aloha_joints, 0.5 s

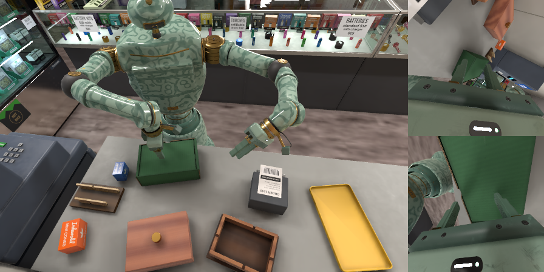R joints 122 8 -104 75 -97 107 -62, 529 -11 945, -16 -1 -99, 99 2 -16, 80. L joints 99 56 -75 76 -73 82 14, 632 262 994, 23 -78 -59, 29 -52 80, 39. Torso joints 208. Base. Camera 1032 159 1601, -63 0 -78, 7 100 -6
[1.724, 0.986, -1.307, 1.324, -1.282, 1.423, 0.248, 0.35, 2.123, 0.138, -1.807, 1.307, -1.690, 1.873, -1.083, 0.73, 0.208, 0.000, 0.000, 0.000]

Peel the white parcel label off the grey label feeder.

[1.508, 1.115, -1.194, 1.078, -1.011, 1.517, -0.031, 0.35, 2.086, 0.388, -1.656, 1.336, -1.626, 1.713, -1.180, 0.00, 0.208, 0.000, 0.000, 0.000]
